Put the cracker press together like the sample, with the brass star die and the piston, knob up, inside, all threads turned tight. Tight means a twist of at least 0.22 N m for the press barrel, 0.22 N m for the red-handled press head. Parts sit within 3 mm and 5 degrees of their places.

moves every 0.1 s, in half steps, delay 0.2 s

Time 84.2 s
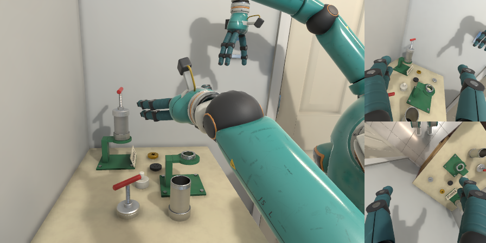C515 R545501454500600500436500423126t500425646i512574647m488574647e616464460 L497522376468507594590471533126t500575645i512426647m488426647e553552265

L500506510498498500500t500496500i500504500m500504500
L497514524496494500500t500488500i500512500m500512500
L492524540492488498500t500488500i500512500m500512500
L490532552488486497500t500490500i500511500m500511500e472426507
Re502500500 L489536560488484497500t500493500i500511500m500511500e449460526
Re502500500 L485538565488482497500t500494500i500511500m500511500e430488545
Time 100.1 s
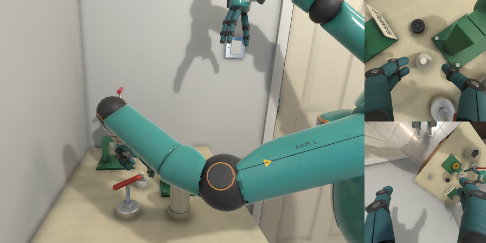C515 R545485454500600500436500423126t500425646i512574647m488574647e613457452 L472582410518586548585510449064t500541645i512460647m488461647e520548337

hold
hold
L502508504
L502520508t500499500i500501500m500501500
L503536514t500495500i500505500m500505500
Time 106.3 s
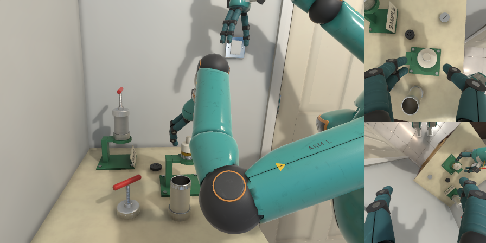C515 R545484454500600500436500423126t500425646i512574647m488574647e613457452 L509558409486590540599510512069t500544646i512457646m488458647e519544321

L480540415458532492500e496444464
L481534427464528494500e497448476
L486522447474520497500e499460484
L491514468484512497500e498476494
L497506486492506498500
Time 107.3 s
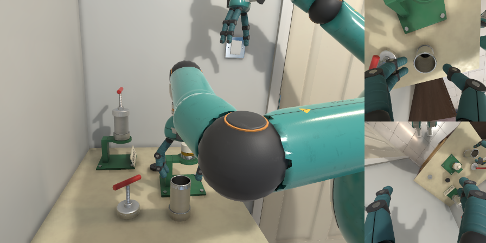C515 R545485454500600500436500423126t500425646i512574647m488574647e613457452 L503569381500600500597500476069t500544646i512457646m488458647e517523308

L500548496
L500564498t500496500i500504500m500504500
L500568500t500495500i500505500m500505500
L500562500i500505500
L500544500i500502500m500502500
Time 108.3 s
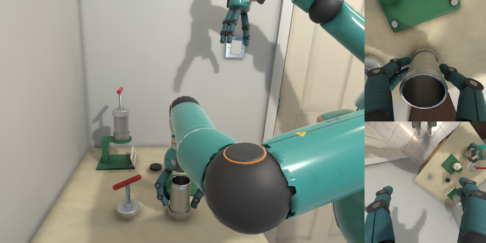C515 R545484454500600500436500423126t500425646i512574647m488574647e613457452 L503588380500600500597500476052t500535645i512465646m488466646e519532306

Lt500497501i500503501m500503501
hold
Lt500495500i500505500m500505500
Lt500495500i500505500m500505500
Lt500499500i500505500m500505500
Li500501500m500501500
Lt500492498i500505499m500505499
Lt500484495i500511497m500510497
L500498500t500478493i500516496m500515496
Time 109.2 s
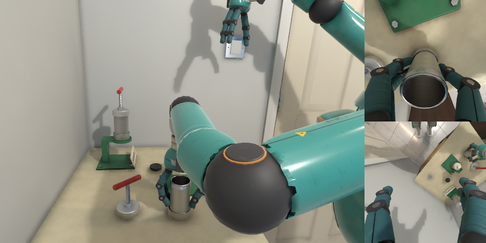C515 R545485454500600500436500423126t500425646i512574647m488574647e613457452 L503588380500600500597500476045t500532646i512469647m488470647e519532306

L500486500t500480494
L500468500500504500500t500480494i500516496m500515496
L500440500500508502500
L500412502500510500500
L502392508500512500500
L503386518500514500500e487442523
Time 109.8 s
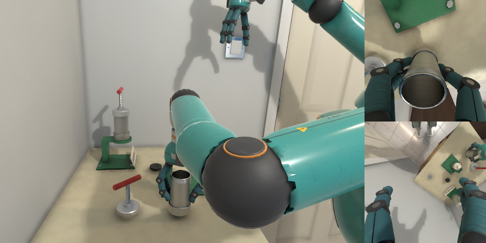C515 R545485454500600500436500423126t500425646i512574647m488574647e613457452 L503582380499600500596501473042t500530645i512470647m488471646e518529306

L506392538500516500500e482428541
L507402558500516500500e481422559
L510420581500516498500e485428579
L512430597500516498500e490440594
L512450595500516500500e496454594
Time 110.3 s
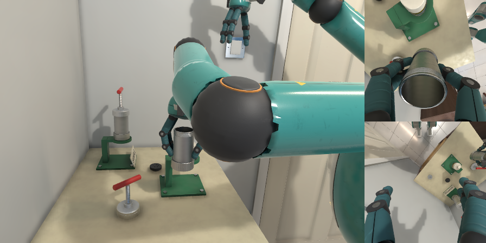C515 R545485454501600500436500423126t500425646i512574647m488574647e613457452 L504555387499600500592501461042t500530645i512470647m488471646e514513315

L512472585500512500500e498472582
L507486562502508500500e501488560
L504496540502506500500e500498538
L501496518
L502500504
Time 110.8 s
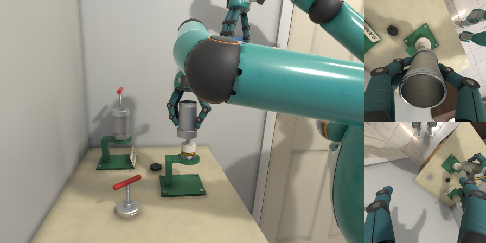C515 R545485454501600500436500423126t500425646i512574647m488574647e613457452 L507544410500600500587500450042t500530645i512470647m488471646e512503337

hold
hold
L502506504
L506514508502500502500
L508524510504500502500
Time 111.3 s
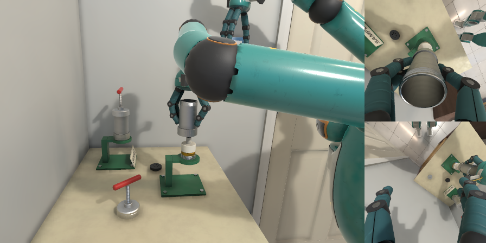C515 R545484454500600500436500423126t500425646i512574647m488574647e613457452 L507544412500600500586500449042t500530645i512470647m488471646e513503339

L507530512504500500500
L506530508
L504530502
L502530498
L500534498
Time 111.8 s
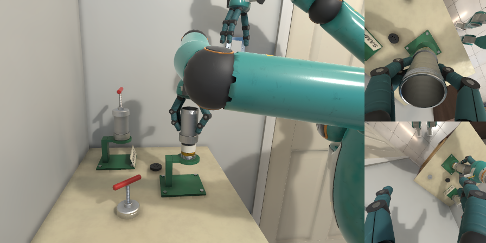C515 R545485454500600500436500423126t500425646i512574647m488574647e613457452 L508550415499600502586502449042t500530645i512470647m488471646e512506340

L500534498
L502530500
L502520500
L500508500500504502500
L500502498500522502500
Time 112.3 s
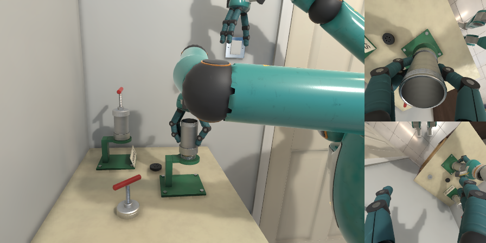C515 R545485454500600500436500423126t500425646i512574647m488574647e613457452 L508560414499600502586502449042t500530645i512470647m488471646e512511338

L498498498500548500500
L498498498500576500500
L500498498500598500500e500496498
L500498498500608502500
L502498498500610502500
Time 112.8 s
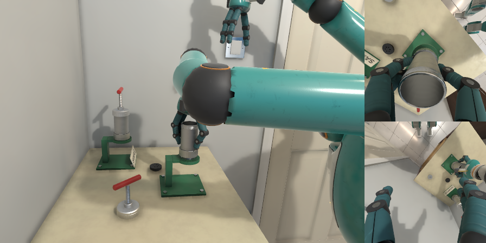C515 R545485454500600500436500423126t500425646i512574647m488574647e613457452 L508561415500600503565502424042t500530645i512469647m488471646e512512338

L502498498500610500500
L502498498500610500500
L504498496500610500500
L504502496500612502500t500486496i500513497m500512497e502496504
L506502496500610502500t500495499i500505499m500504499
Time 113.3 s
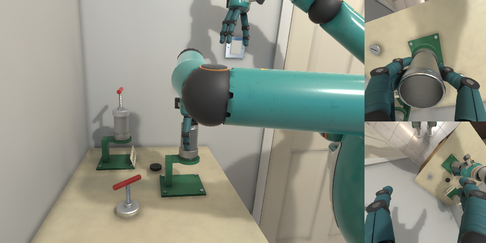C515 R545485454500600500436500423126t500425646i512574647m488574647e613457452 L508561415502600502471503404042t500529645i512469647m488470646e512512339

L506500494498606500500t500501500i500499500m500499500
L504502494498580500500t500502500i500498500m500498500
L502502496500548500500t500503500i500496500m500497500
L502500498500522500500t500503500i500495500m500497500
L500500500t500513500i500489500m500489500
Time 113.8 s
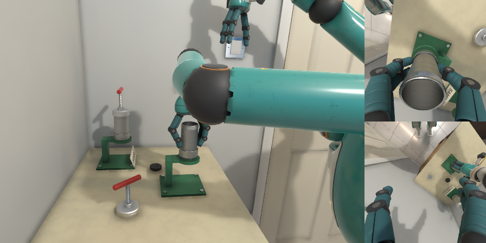C515 R545485454500600500436500423126t500425646i512574647m488574647e613457452 L508561415503600499406502466046t500532645i512469647m488468647e512512341

Li500491500m500490500
Lt500508500m500493500
hold
L500498500t500503500i500496500m500496500
L500488500
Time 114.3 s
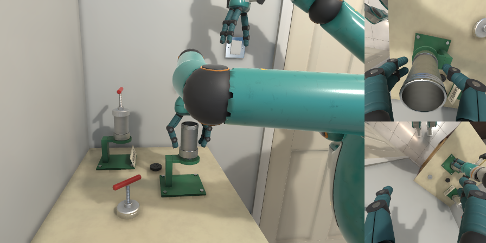C515 R545485454500600500436500423126t500425646i512574647m488574647e613457452 L508561414503600499403502475069t500544645i512458647m488458647e512513341

L500472500
L500446500
L500422498500498500500
L496400494500488500500e506432502
L490388490500478500500e510408496
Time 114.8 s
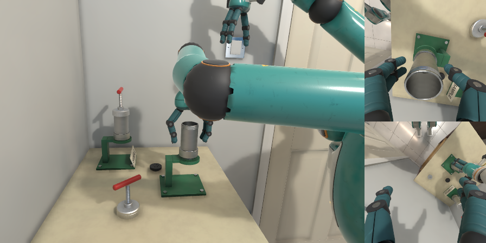C515 R545485454500600500436500423126t500425646i512574647m488574647e613457452 L508556414503600499403502475075t500546645i512455647m488454647e512510341

L481382483500462500500e516402493
L475384479498450500500e520410493
L467390473498444500500e524414491
L459404466498442500500e527426487
L446424454500440500500e521446481
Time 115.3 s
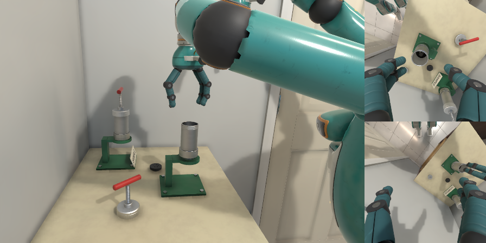C515 R545484454500600500436500423126t500425646i512574647m488574647e613457452 L504526411502600499414502450075t500547645i512454647m488454647e516488340

L432450443500438500500e511472478
L421484432498438500500e503492472
L417508432498438502500
L429536441498438502500
L446566454500438502500
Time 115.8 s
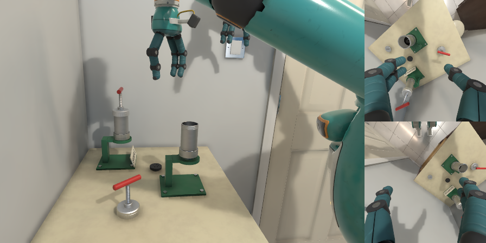C515 R545485454500600500436500423126t500425646i512574647m488574647e613457452 L489509398503600500454501411075t500547645i512454647m488454647e520476335

L463592470500440502500
L475610481500440502500
L481620485498438500500e489538472
L483622485500438500500e489542475
L483622487500438502500
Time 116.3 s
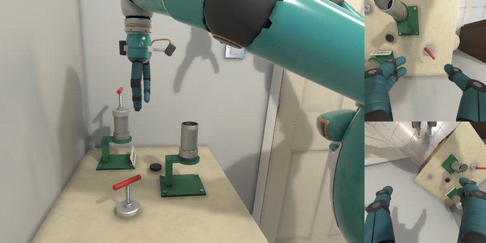C515 R545485454500600500436500423126t500425646i512574647m488574647e613457452 L475528386501600500509500400075t500547645i512454647m488454647e517484326

L483618487500440502500
L485614487500444500500
L486596489500452500500
L490566494500466500500
L494540496500480502500
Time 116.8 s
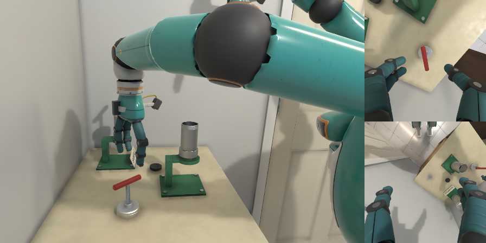C515 R545485454500600500436500423126t500425646i512574647m488574647e613457452 L471560382500600500561499421075t500547645i512454647m488454647e514496322

L498518498
L500506498500498500500
hold
L500500500
L500502500
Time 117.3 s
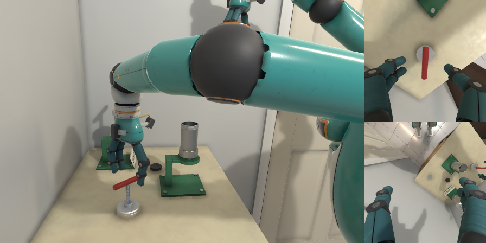C515 R545484454500600500436500423126t500425646i512574647m488574647e613457452 L470571381500600499574500432075t500547645i512454647m488454647e514500322

L500510500
L498520498502500500500
L498540494e498508498
L496556492
L498566496
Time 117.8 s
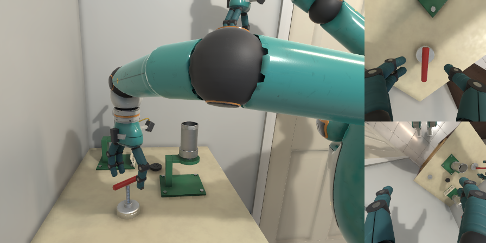C515 R545485454500600500436500423126t500425646i512574647m488574647e613457452 L469574381500600500574500433075t500547645i512454647m488454647e514501322

L498566498t500495500i500504500m500504500
L500562500i500505500m500505500
L500554500m500505500
L500538500t500495500i500504500m500504500
L500520500t500499500i500501500m500501500
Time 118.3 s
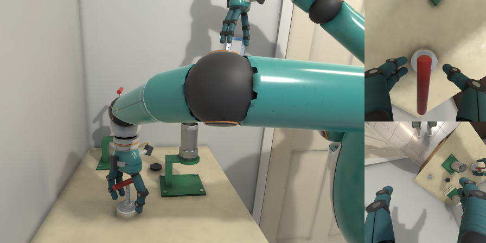C515 R545484454500600500436500423126t500425646i512574647m488574647e613457453 L469591380500600500574500432068t500543645i512458647m488458647e513508323

hold
L500502500
hold
hold
hold
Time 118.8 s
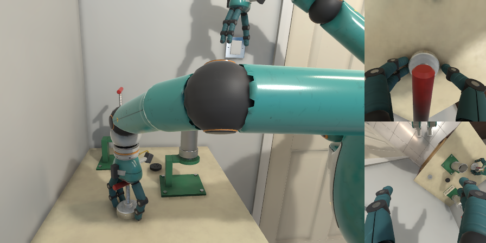C515 R545484454500600500436500423126t500425646i512574647m488574647e613457452 L469595380500600500574500432064t500541645i512460647m488460647e512511324

L500500502t500496500i500503500m500503500
Lt500489499i500508499m500508499
Lt500482497i500514498m500514498
Lt500479495i500517497m500517497
L500498500t500480495i500517497m500516497
L502486500500502500500
L502470502500508500500
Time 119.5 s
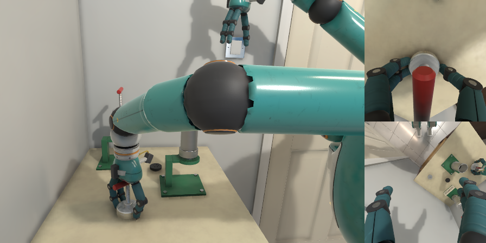C515 R545485454500600500436500423126t500425646i512574647m488574647e613457453 L469595380500600500574500432052t500534645i512465646m488465646e512511324

L502442502500516500500
L504416502500522500500e504458490
L504394504500530500500e506448490
L506382504500536500500e508450492
L506380506500538500500e508454496
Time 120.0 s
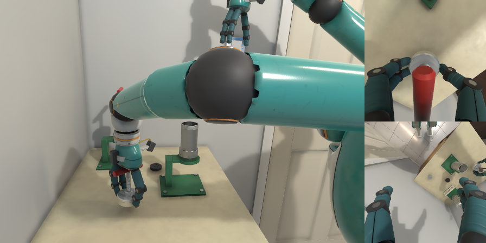C515 R545484454500600500436500423126t500425646i512574647m488574647e613457452 L470584381500600501566500425051t500534645i512465646m488466646e513505322

L506378506500538500500
L506380504498538500500
L506378506498538500500
L513388513500538500500
L523404523500538500500e509462522
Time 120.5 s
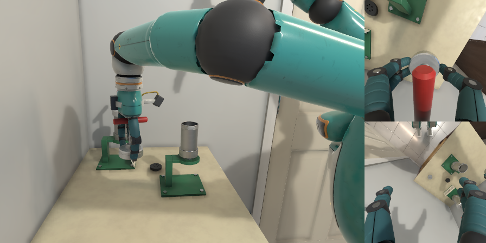C515 R545485454500600500436500423126t500425646i512574647m488574647e613457452 L471551382500600501537501407051t500534645i512465646m488466646e515493321

L540430540498538500500
L555454558498538500500
L571480573500538500500
L580494584500538500500
L582512584500538500500e500496548
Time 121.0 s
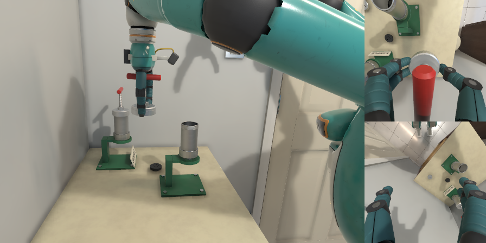C515 R545485453500600500436500423126t500425646i512574647m488574647e613457452 L479529391500600500502500400051t500534645i512465646m488466646e517485327

L577526579500538498500e500500548
L563538567500534498500
L552544552500530500500
L535536534502522500500
L519526519502512500500
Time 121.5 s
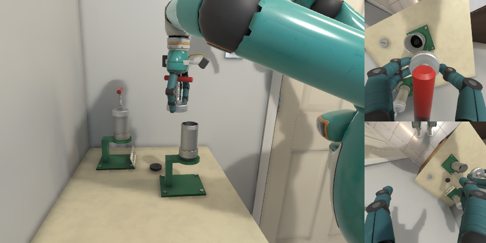C515 R545485454500600500436500423126t500425646i512574647m488574647e613457453 L499533412501600500468500405051t500534645i512465646m488466646e516485340

L508514508
hold
L500500500
hold
hold
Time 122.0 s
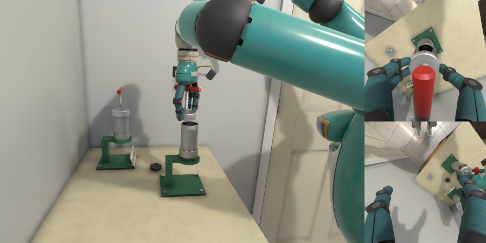C515 R545485454500600500436500423126t500425646i512574647m488574647e613457452 L504539417500600500458500409051t500534645i512465646m488466646e516488343

L504500498
L508504494
L514510491
L516514491
L510514492
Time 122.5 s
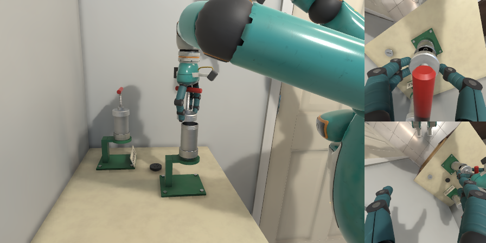C515 R545485454500600500436500423126t500425646i512574647m488574647e613457452 L505540416500600500458500409051t500534645i512465646m488466646e516488342

L504514496
L502510500
L500506500500504500500
L500500500500524500500
L500500500500548500500
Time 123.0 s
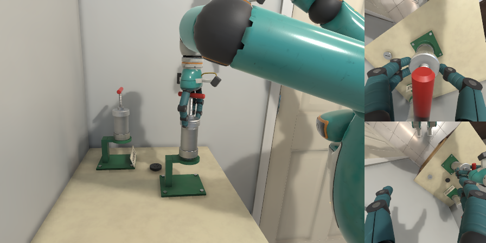C515 R545485454500600500436500423126t500425646i512574647m488574647e613457452 L508544415500600500458500409051t500534645i512465646m488466646e515489340

L502500500500576500500e500502502
L502500500500598500500
L504500500500608502500
L504502498500610502500e498508502
L504500498500610500500
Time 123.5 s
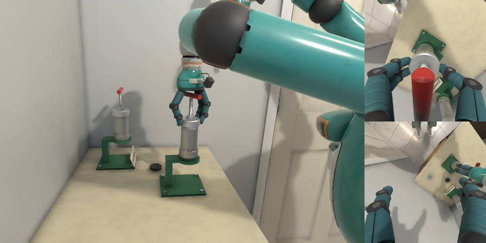C515 R545485454500600500436500423126t500425646i512574647m488574647e613457452 L508544415501600500412501452051t500534645i512465646m488466646e515490341

L504502496500610500500t500485497i500512498m500511498
L504502496500610502500t500495499i500504499m500504499e498508500
L504502494500606502500t500501500i500499500m500499500
L504502494498578502500t500501500i500497500m500497500
L502502496498548500500t500502500i500496500m500496500
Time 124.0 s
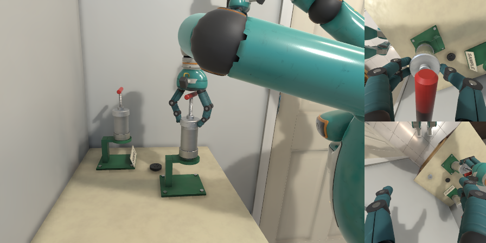C515 R545485454500600500436500423126t500425646i512574647m488574647e613457452 L508544416500600500413500549053t500536645i512466646m488466646e514493341

L504502500500524500500t500502499i500495500m500495500
Lt500511500i500488501m500488501
Lt500515500i500488501m500487501
Lt500512500i500491500
Lt500504500
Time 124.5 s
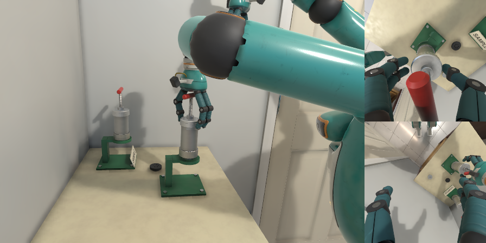C515 R545485454500600500436500423126t500425646i512574647m488574647e613457452 L509544415500600499432500574070t500544645i512457647m488457647e514494341

L498496500
L500476500
L502454498
L506436496
L512430495e510462502
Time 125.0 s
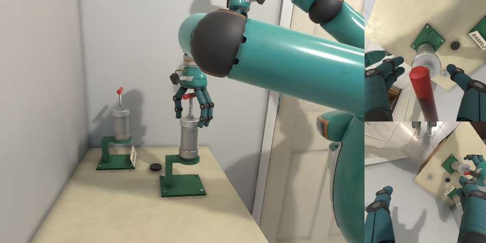C515 R545485454500600500436500423126t500425646i512574647m488574647e613457452 L509541415500600500432500573084t500552645i512450647m488450647e514493341

L518440495
L526458497
L536478498
L544494496
L549500484
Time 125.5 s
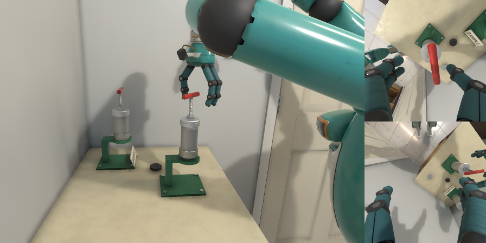C515 R545485454500600500436500423126t500425646i512574647m488574647e613457452 L513526414500600500432500573084t500552645i512450647m488450647e516486341

L549500468
L534502445
L511502428t500497501e503494430
L475500433
L444500452t500497501
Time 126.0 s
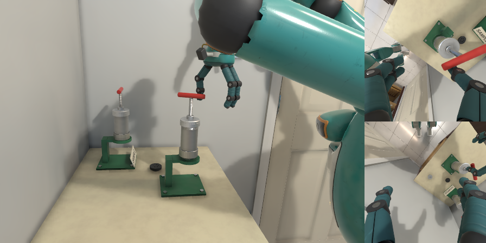C515 R545485454500600500436500423126t500425646i512574647m488574647e613457452 L524526406500600500432500573086t500553645i512450647m488450647e516485335

L428504489t500498500
L429502525
L455502556
L487502571t500502500
L527502567t500503500
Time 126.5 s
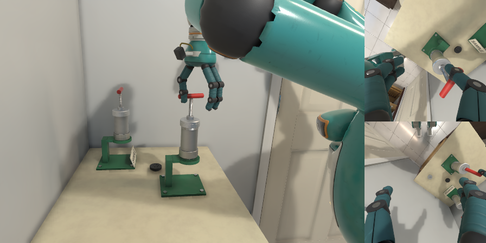C515 R545485454500600500436500423126t500425646i512574647m488574647e613457452 L510527401501600500432501573081t500548646i512450647m488450647e516486327

L556500548e504492544
L571500513t500503499e504486508
L569500477t500502499e503488476
L547500444
L513500427t500498500
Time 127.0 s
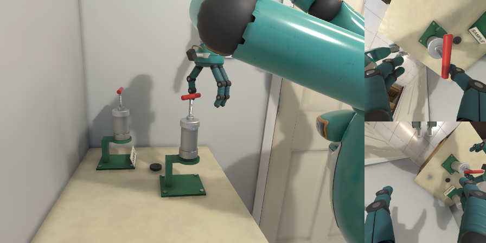C515 R545485454500600500436500423126t500425646i512574647m488574647e613457452 L520527412500600499432500573086t500553645i512450647m488450647e516486340

L475504431t500496500
L444502452
L428500489t500497501
L429502525
L455502556
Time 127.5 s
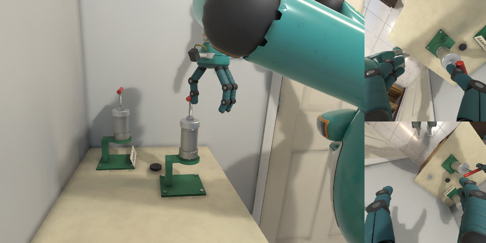C515 R545485453500600500436500423126t500425646i512574647m488574647e613457452 L517527397500600500432500573083t500550645i512450647m488450647e517486325

L487502571t500502500e499496570
L527500567t500503500e503490562
L556500550e504492544
L571500513t500503500e504492510
L569500477
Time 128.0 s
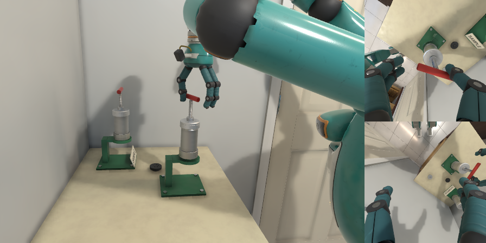C515 R545485454500600500436500423126t500425646i512574647m488574647e613457452 L513528412500600499432501573083t500550646i512450647m488450647e516487338

L545500444
L513502427t500498500
L475502431t500496500
L444502452
L428502489t500497500
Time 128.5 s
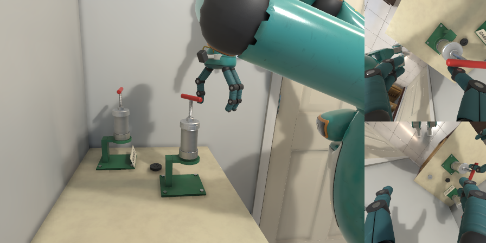C515 R545485454500600500436500423126t500425646i512574647m488574647e613457452 L524528401500600500432500574086t500554646i512450647m488450647e516486330

L431502525e497502528
L455502556
L487500573t500502500
L527502567
L556502548t500503500
